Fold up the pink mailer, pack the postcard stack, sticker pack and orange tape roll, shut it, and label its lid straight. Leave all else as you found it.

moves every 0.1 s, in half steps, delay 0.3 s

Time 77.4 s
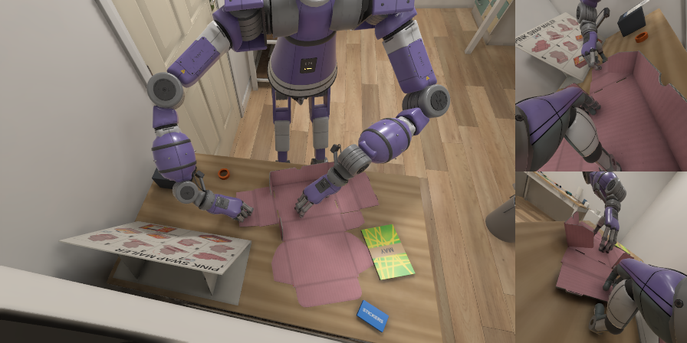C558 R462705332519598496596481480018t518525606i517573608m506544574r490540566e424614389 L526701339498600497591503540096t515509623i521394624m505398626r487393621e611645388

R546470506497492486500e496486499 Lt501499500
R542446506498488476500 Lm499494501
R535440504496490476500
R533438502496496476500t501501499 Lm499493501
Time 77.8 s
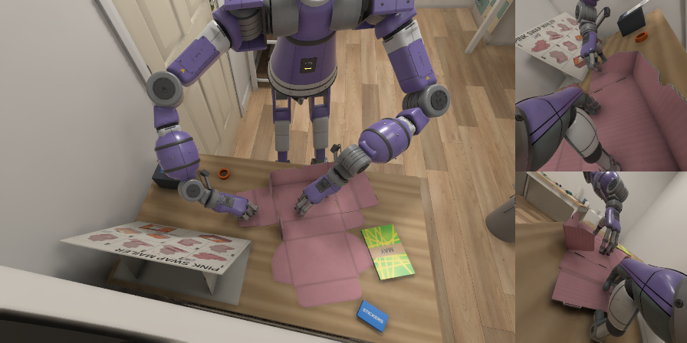C558 R467704333520598496596480480025t515518607i517573608m506544574r490540566e423613389 L526701339498600497591503540096t516509623i521394624m504398626r487393621e611645388

R537444503498498476500t501502499
R542450504498500478500 Lm498492501
R547456503498500480500
R552462505499500482500t501502500 Lm498491501
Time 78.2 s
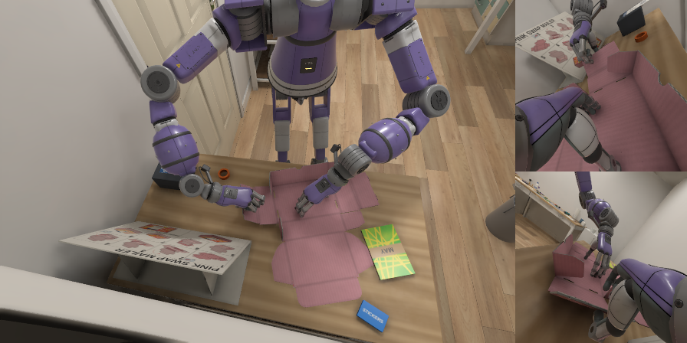C558 R478689335539592494591461487024t516520607i517573608m506544574r490540566e420610392 L526701339499600498591502540096t516508623i521394624m504397625r487393621e611645388

R558470505499500484500
R562482507500500488500t501503499r500499499 Lm498490500
R567490508 Lm498489500
R558496505t501504499
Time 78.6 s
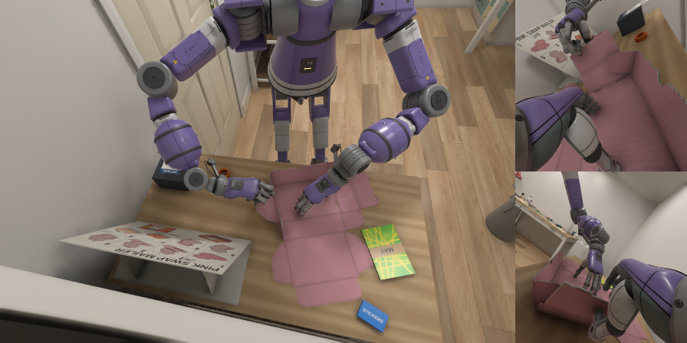C558 R488680336550587492586450488024t516519607i517573608m506544574r490541567e419609393 L526701339499600498591502540096t516508623i521394624m504397626r487393621e611645388

R533500502r500498499 Lm498488500
R497500496r500498499
R448494492t501504499 Lt500501500m498488500
R418484487503498504500m500499499r500501500 Lm498487500
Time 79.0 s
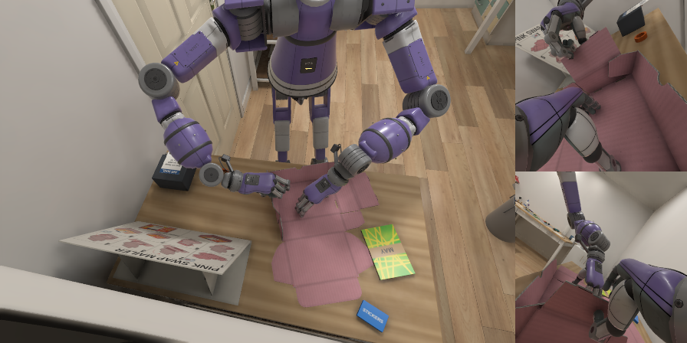C558 R499677338552585492584448489024t516520607i517573608m506544574r490541566e420609392 L526701339499600498592502540096t516507623i521394624m504396625r487393621e611645388

R416480487503490516500t501503499 Lt500501500m498487499
R428480487503484526500e497452493
R437482489504482532500t500499501 Lm498486499
R450486491504484530500t499497501
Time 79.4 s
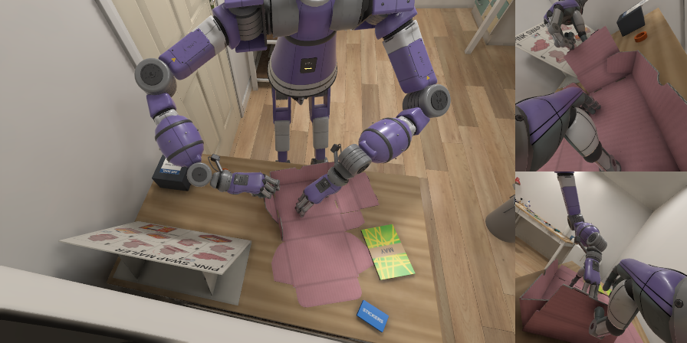C558 R486674337548587494587452491020t517523606i517573608m506544574r490540566e417606394 L526701340499600498591502540096t516508623i521394624m504396626r487393621e611645388

R470494493504490520500 Lm498486499
R491500494
Lm498485499
R499502494500500500500 Lm498485498
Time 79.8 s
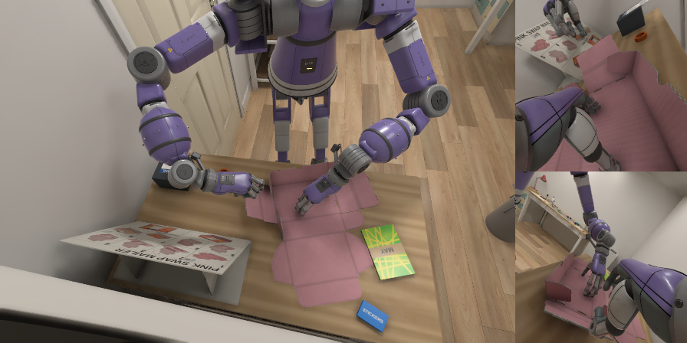C558 R476671336532595500595468499021t517522606i517573608m506544574r490540566e417598392 L526701340499600498591502540096t516507623i521394624m504395625r487393621e611645388

Lm498484498
hold
hold
hold
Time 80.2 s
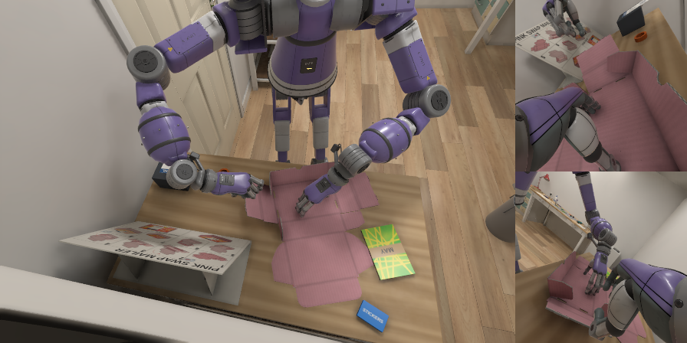C558 R475671336531595500595469499022t516521606i517573608m506544574r490540566e418598392 L526701340499600498591502540096t516507623i521394624m504392625r487393621e611645388

Lm500503502
Lm500505502
Lm501508503
Lt501499500m501510503
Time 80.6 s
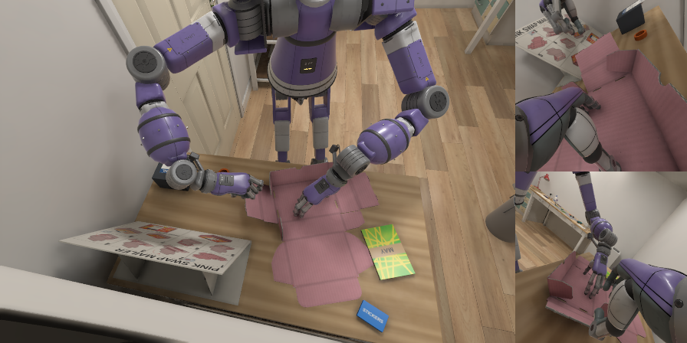C558 R475671336531595500595469499022t516521606i517573608m506544574r490540566e418598392 L526702339501600499591500541096t515509623i521394624m503380623r487393621e610645387

Lm501512504
Lm501515504
Lm501517504
Lm502518505
Lm502521505
L509532506m502523505
Lm502526505
Lm502528505
Lm502530504
Lt500497500m502531504
Lm502532503
Lt499497501i500499499m501532504
Lm501533503
Li500498499m501532503
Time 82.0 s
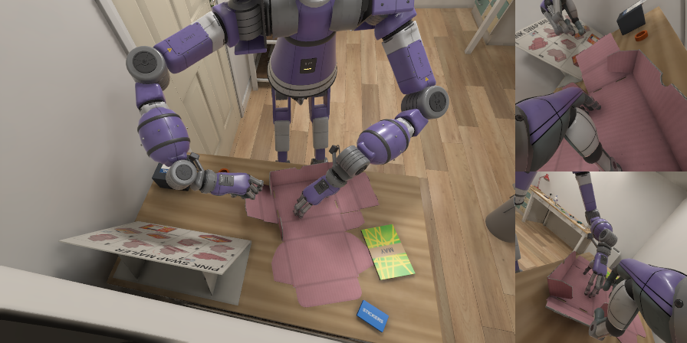C558 R475671335531595500595469499022t516521606i517573608m506544574r490540566e418598392 L525701339500600499591501540096t516511622i521395624m504386623r487393621e610645387

Rt501498505i499504507m500500506r500499502 Li500499500m501532503
Rt502489514i500515515m499505524r500498515 Lm501533503
Rt500477517i501526515m498528544r499510540 Lm501533503
Rt499471511i503524509m499551544r497550553
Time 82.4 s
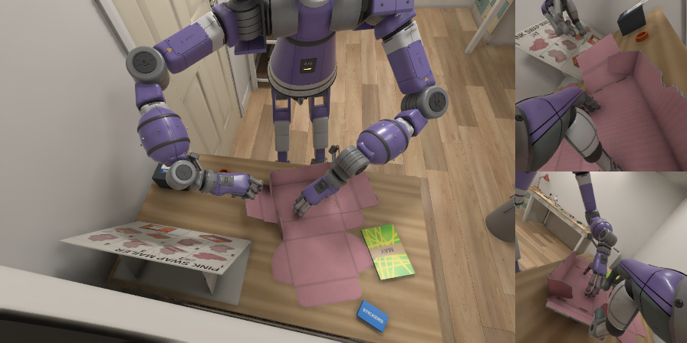C558 R475671335531595500595469499022t516521606i517573608m506544574r490540566e418598392 L525701339499600498591502540096t516512622i521394623m504390624r487393621e610645387

Rt500479503i502514501m501557525r498566538
Rt498490499i502505500m499537506r499554513 Lt499497500
Rt498496499i503503500m500517499r500522499
Rr500508498
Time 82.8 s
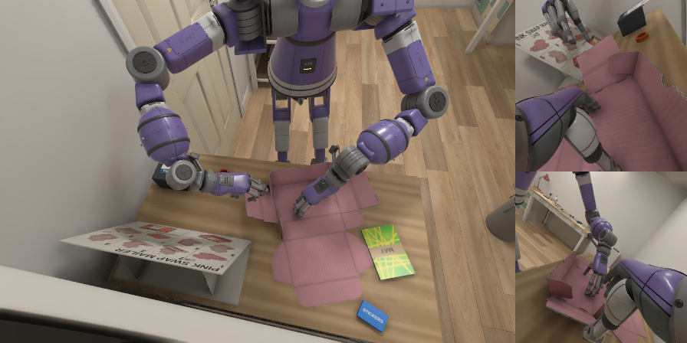C558 R475671335531595500595469499090t517492624i518603625m504590626r488581623e418598392 L525701339498600498591502540096t515511623i521394624m504393625r487393621e610645388

hold
hold
Lt500500501m500499500
Lm500502500
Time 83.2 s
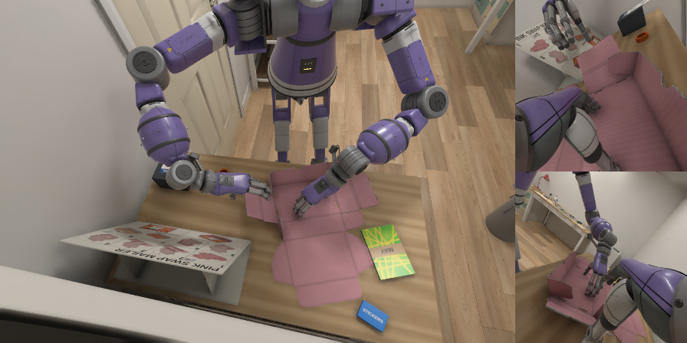C558 R475671335531595500595469499096t515488623i521604625m504606625r488605622e418598392 L525701339498600498591502540096t515510622i521394624m504394625r487393621e610645388

Li498500500m500519500r500510502
Lt501503500i496500500m500550485r500537496
Lt501504499i495501500m502565462r502561471
Lt501503499i498501500m503551454r503553448
Li497502501r503527454
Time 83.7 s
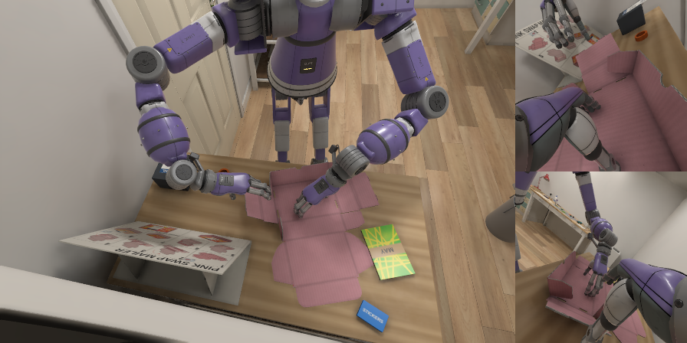C558 R475671335531595500595469499096t515488623i521604625m504607625r488607622e418598392 L525701339500600499591500540096t515508624i520394624m504393623r487400622e610645387

Lt502504499i498504501
Lt502505499i497505502m500501496r500501493
Lt502505499i497506502r500500496
Lt503505499
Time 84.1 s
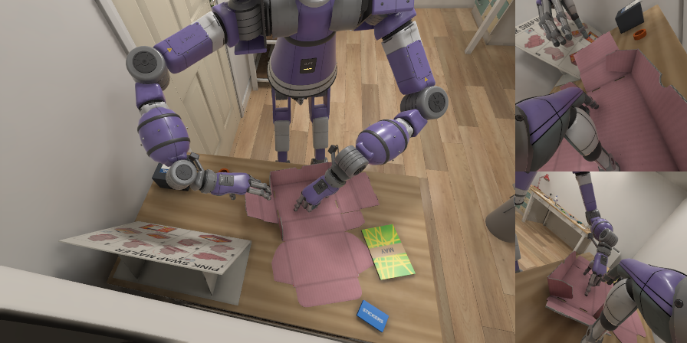C558 R475671335531595500595469499096t515488623i521604625m504607625r488607622e418598392 L525702340503600501592497540070t514509624i517390622m506456577r490460572e609645386

Li498507502r500499498
L513514502i498508502
L513490502t503500500i498508503
L520456500t501490502i500512504
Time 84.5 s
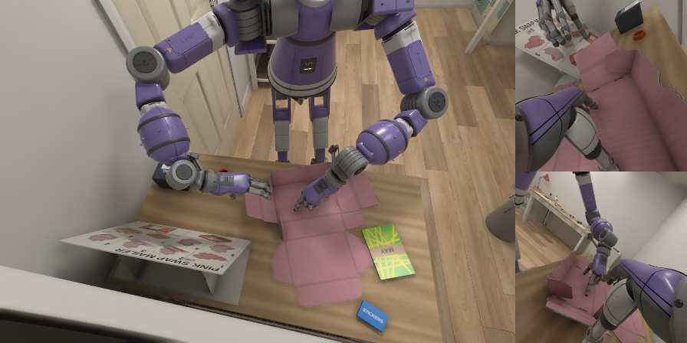C558 R475671335531595500595469499096t515488623i521604625m504607625r488607622e418598392 L525702340502600500592498540072t513511623i516391622m506457575r490460567e609645387

L533422500t499487502i501513503
R525500503500502510500 L543416514500492500500t499486501i501513499
R564502504502506524500 L549432534497482505500i500511495
R594500505502510534500 L548458550495474507500i500511489
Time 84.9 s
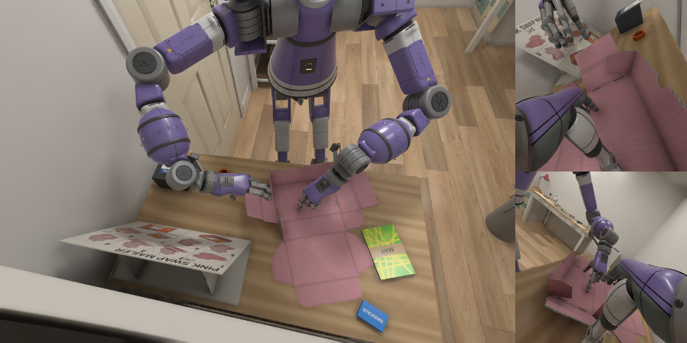C558 R475671335531595500595469499096t515488623i521604625m504607625r488607622e418598392 L529696340504600501591496540065t516508624i514400625m506457575r490460566e614641386

R603502507501510536500e543456449 L544482559496468509500t500499497i501511484
R606510511500504531500e558466440 L537496566494466509500t500494492i501510487
R608522514500498522500e575476431 L535500569494464509500t500489484i501508493
R596536514501494516500e574498437 L535500567494464509500t500490484i500503498
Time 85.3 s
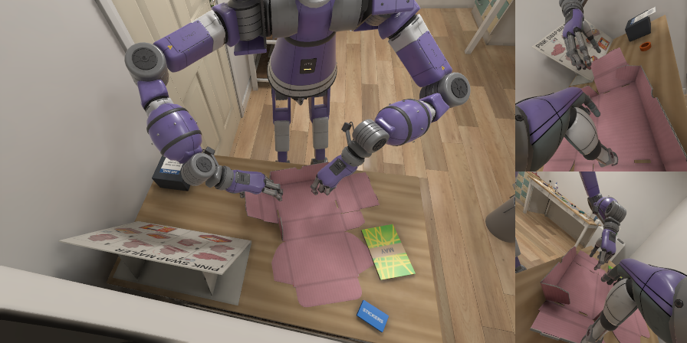C558 R486671336517599500598483495096t515488623i521604625m504607625r488607621e421592388 L537684346501600499586500550046t515496625i515415620m506457575r490460566e624638392

R582554515502492510500e571516446 L537502564492464510500t500490489i500503500
R555568512501494506500e557532459 L531504557488466510500t500498502i501505499m500500499r500500499
R523576506 L523508545486468511500t500490500i502512496m500500497r500500497
R505582503 L515514534484470511500t501498498i500499500m500499500r500501500e507514570
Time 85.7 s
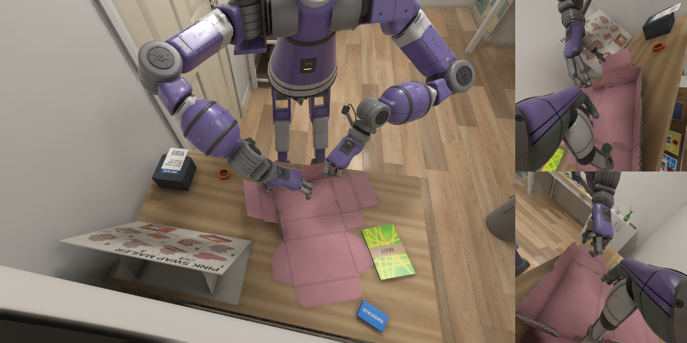C558 R507675338498600500600502496096t515488623i521604625m504607625r488607621e435587375 L544683359495600494571508570029t516486610i516426607m506457575r490460566e634640408

R500574498 L506516521480474512500t501494495i500502500m500500499r500500499e496518566
R498566500 L503526514478476510500t500507499i499493503m500500502r500500502e488526567
R500552500 L502532510478476510500t500502500m500500501
R500538500 L501534506483482507500i499496501
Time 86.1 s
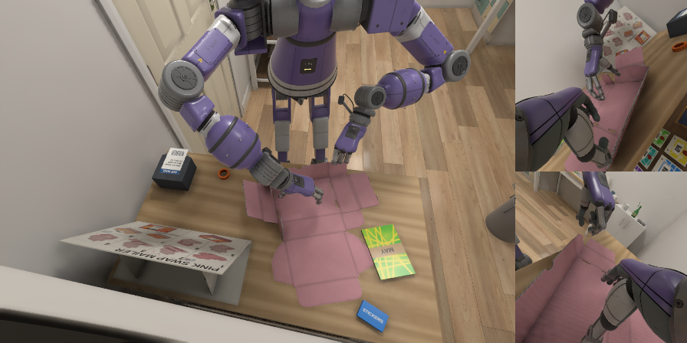C558 R514693340496600501600504498096t515488623i521604625m504607625r488607621e444599369 L550684369489597480548523584019t516478607i517432606m506456573r490460565e638643428

R500538502 L500536502489490504500
R496542503m498501501 L501536496t500499500
Rm498502502 L500536492
Ri500503499m497502503 L502526489
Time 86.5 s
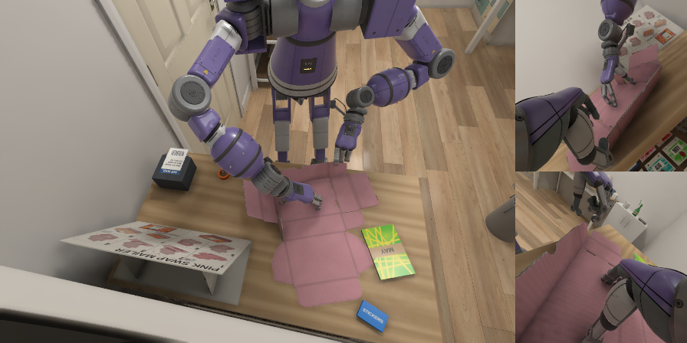C558 R514701340498600500600502498096t515488623i521604625m505605624r488607621e445605369 L550690371486593465534537586023t516480607i516427608m506456574r490460566e634648439

Rm497502504 L501512494500500502500
Rm496502504 L501502496
Ri499502499
Rm496504504
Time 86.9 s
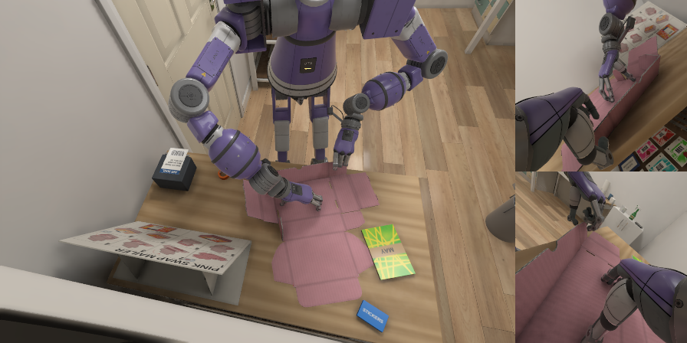C558 R515702339501600499600499498096t515487623i521605625m506604623r488607621e444608370 L550696370486592464533539586022t516479607i516427608m506456574r490460566e632649441

Ri499500500m495505504
Rt501501501i500501500
R494536503m495506504 L500500492
Rm494506503
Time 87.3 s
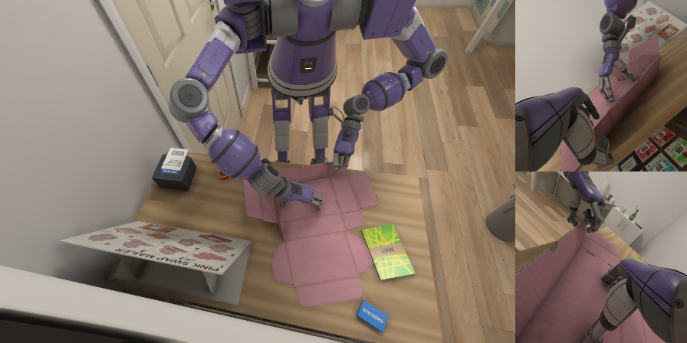C558 R515701340502600498600498499096t515487623i520605624m506604624r488607621e443608371 L550696370486592464533539586022t516479607i516427608m506456574r490460566e632649441

Rt501501500m494506503
Rm494506502 L501502496
Rm494507502
Rm493507501
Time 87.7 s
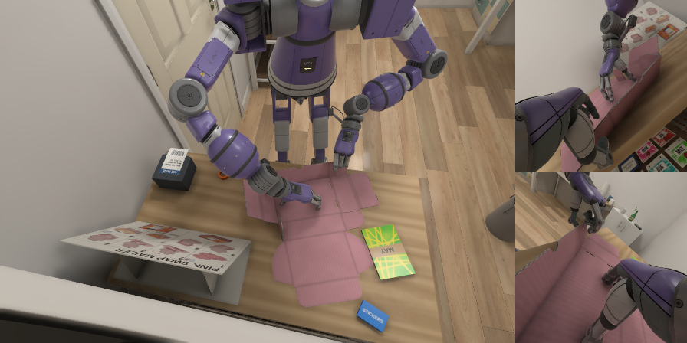C558 R514701340503600498600497499096t515488623i521606624m505605626r488607621e442608371 L550696370486592463533539586022t516479607i516427608m506456574r490460566e632649440

hold
Rt501500500
Rm493507501
hold
Rm492508501
Rm492508500
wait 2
Rt501501500m492509500
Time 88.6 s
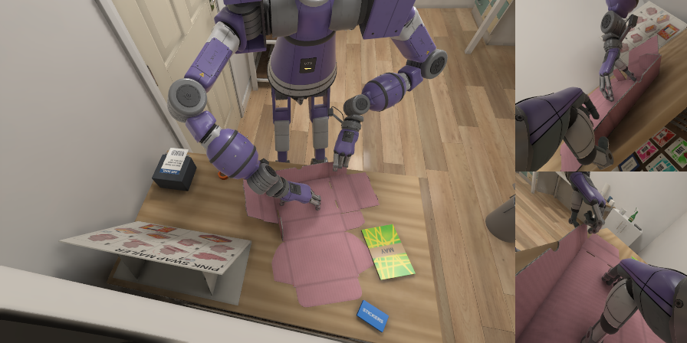C558 R514701340503600498600497499096t515488623i521606624m504606625r488607621e442608371 L550696370486592463533539586022t516479607i516427608m506456574r490460566e632649440

hold
Rt501503500
hold
Rt502503501
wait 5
Rm492509500
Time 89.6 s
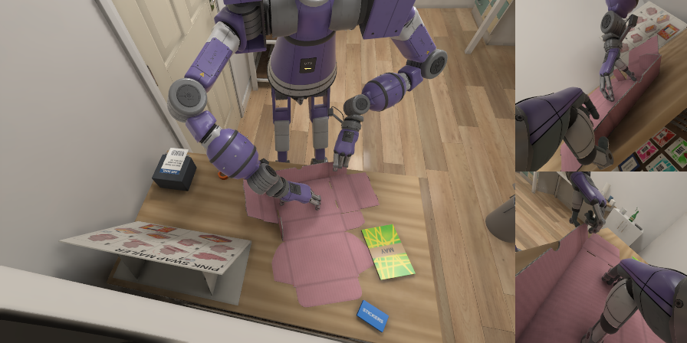C558 R514701340502600498600498499096t515490623i521606624m504606625r488607621e442608371 L550696370486592463533539586022t516479607i516427608m506456574r490460566e632649440

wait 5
Rm491509500
hold
L507498484502504500500
L516492466504514497500
L515486452506526497500
Rm493507501 L507486450507534497500
L495486452507538497500
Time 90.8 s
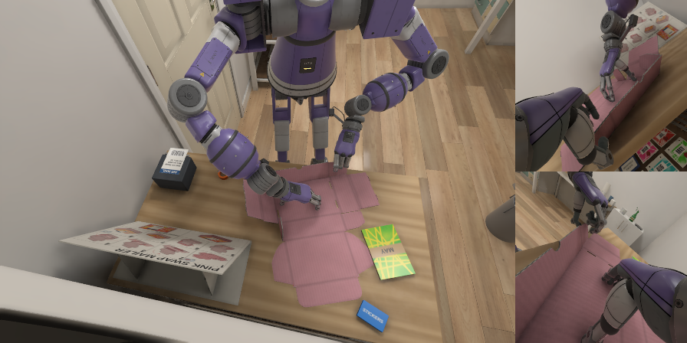C558 R514701340502600498600498499096t515490623i521606624m503607625r488607621e442608371 L550696368485592464535539585022t516479607i516427608m506456574r490460566e633649440

Rt501502500m494506501 L486490456507538497500
Rm495505501 L476492458506540497500t500499499
Rm495504501 L471494463506540497500
Rt501503501m496502502 L466496472506540497500
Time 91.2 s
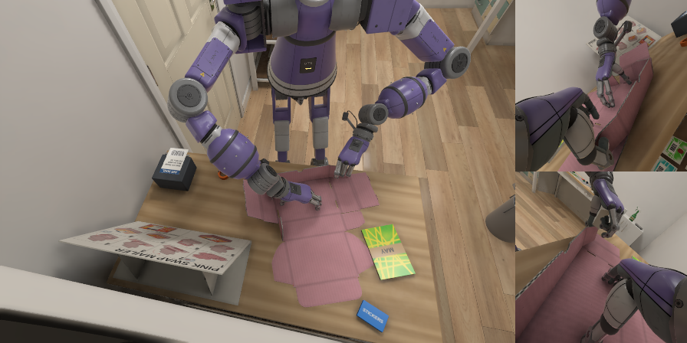C558 R514701340502600498600498499096t516490623i521606624m502610625r488607621e443608371 L550693358480594474559533574023t517480607i516427608m506456574r490460566e640639422

Rt500503500 L459498479506540497500
Rm497501502 L455500488505540495500t499499500
Rm497500502 L453502497505540495500e469452410
Rt500503501m497499503 L454506507505540493500t500498500e465448413
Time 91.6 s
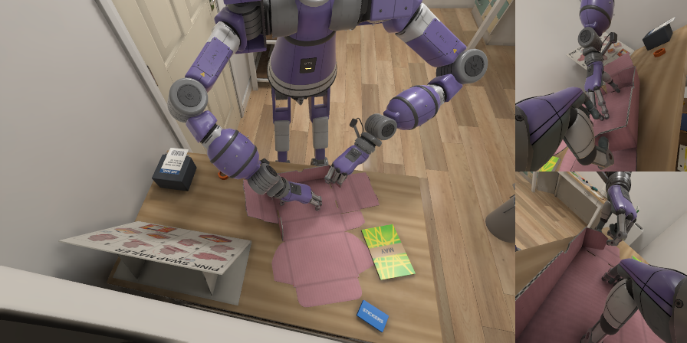C558 R514701340502600498600498499096t516489622i521606624m502610625r488607621e443608371 L543692353476596483578529555023t517479606i516427608m506456574r490460566e638632405

Rm497498503 L456508514503538493500e460450418
Rm498498503 L458512526503540493500e453450423
Rt499503501m498497503 L462514534503538493500
L471514530503530495500
